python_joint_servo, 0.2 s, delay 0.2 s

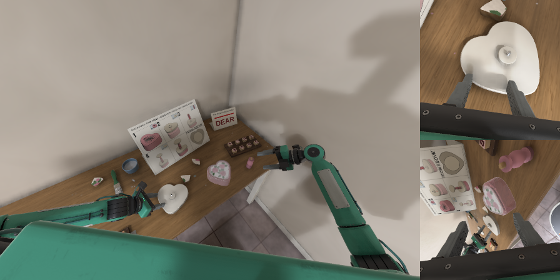R joints 16 32 -14 96 85 -78 -142, 568 -195 179, 14 82 -56, -29 -51 -81, 75. L joints 2 71 -57 121 12 -26 -142, 371 294 39, 48 -38 -79, -62 -78 -1, 56. Torso joints 810. Base. Camera 132 10 779, 67 8 -74, 12 -99 0
right.servo_j([0.285, 0.552, -0.252, 1.683, 1.480, -1.355, -2.477])
right.gripper.move(0.075)
left.servo_j([0.029, 1.244, -1.000, 2.107, 0.207, -0.445, -2.472])
left.gripper.move(0.056)
torso.move(0.810)
base.move(0.000, 0.000, 0.000)

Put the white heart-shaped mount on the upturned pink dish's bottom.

left.servo_j([0.046, 1.226, -1.007, 2.124, 0.212, -0.483, -2.479])
